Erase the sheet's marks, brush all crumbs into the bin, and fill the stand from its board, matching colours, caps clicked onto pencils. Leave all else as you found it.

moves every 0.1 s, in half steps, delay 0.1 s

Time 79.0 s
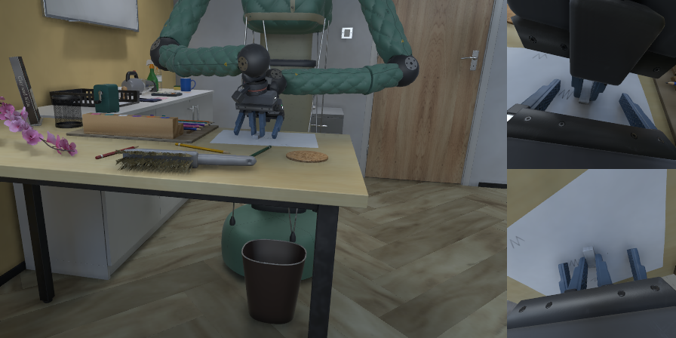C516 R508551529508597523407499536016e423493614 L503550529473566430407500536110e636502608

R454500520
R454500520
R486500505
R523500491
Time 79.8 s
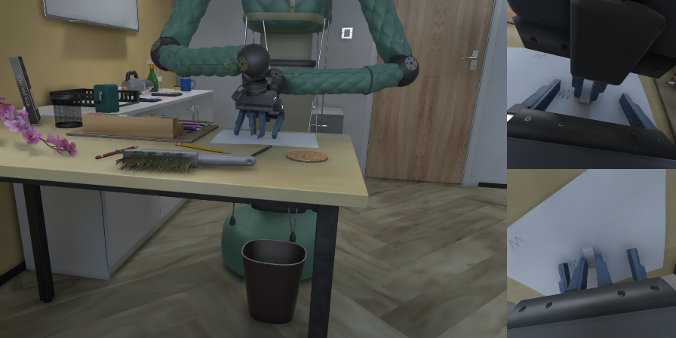C516 R508551530508597523407499536016e423493614 L503550529473566430407500536110e636502608

R453500517
R452500519
R484500506
R523500491
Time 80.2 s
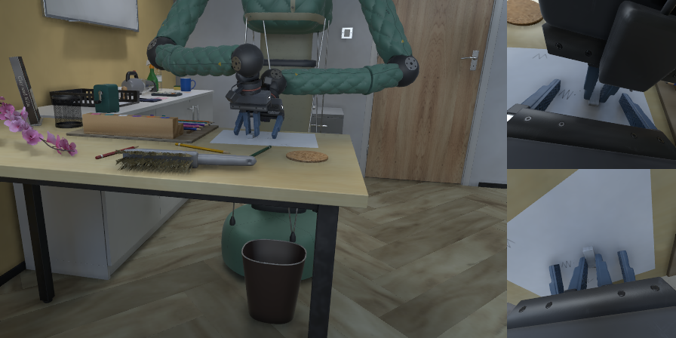C516 R501551533509597523407500536016e418493618 L503550529474566430407500535110e636502608

R545500482
R545500484
R515500497
R477500511
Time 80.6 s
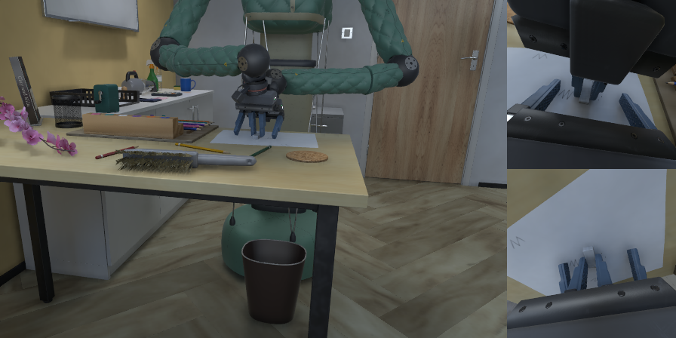C516 R508551530508597523407499536016e423493615 L503550529473566430407500536110e636502608

R455500518
R455500518
R486500505
R518500492
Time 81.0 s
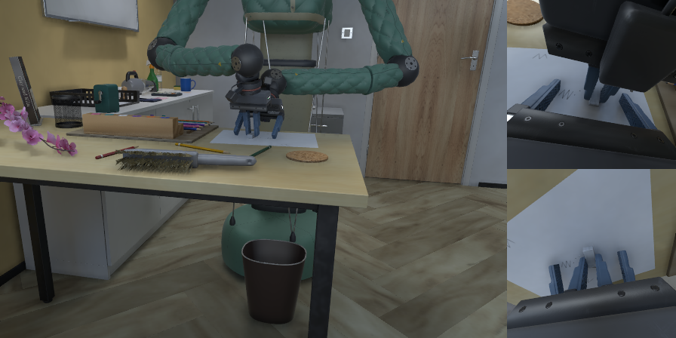C516 R501551532509597523407500536016e418493618 L503550529473566430407500535110e636502608

R525500492
R514500495
Re502496492
hold
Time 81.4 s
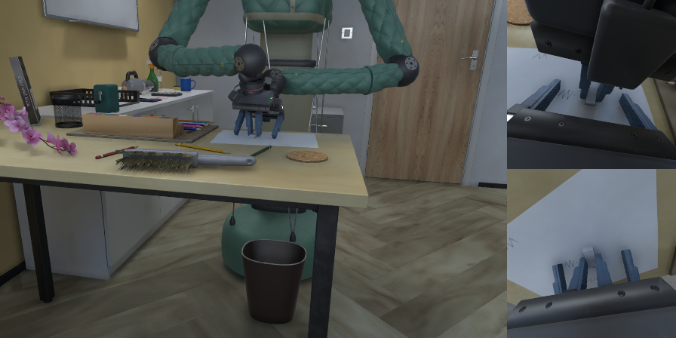C516 R504551531508597523407499536016e420493616 L503550529474566430407500535110e636502608

hold
hold
hold
hold
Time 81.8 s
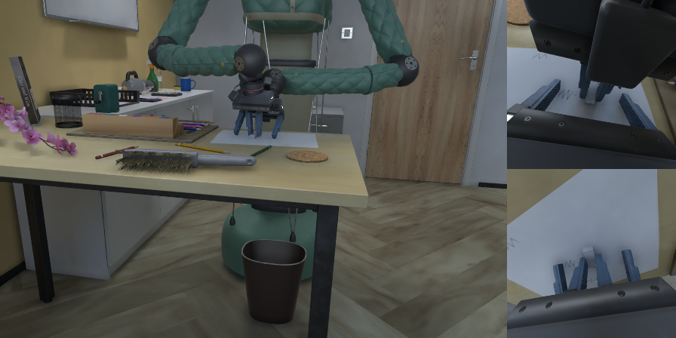C516 R504551531508597523407499536016e420493616 L503550529474566430407500535110e636502608

hold
hold
hold
hold
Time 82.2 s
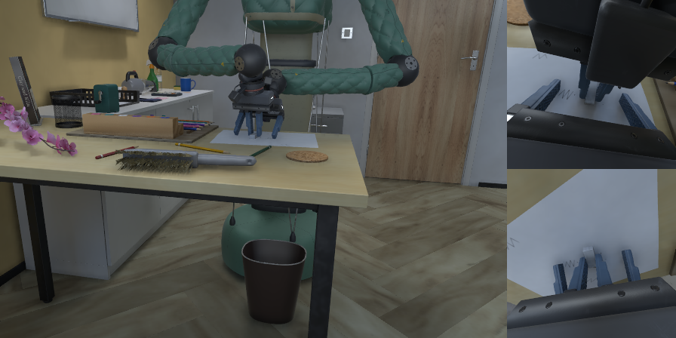C516 R504551531508597523407499536016e420493616 L503550529474566430407500535110e636502608

hold
hold
hold
R502488500 L500502500
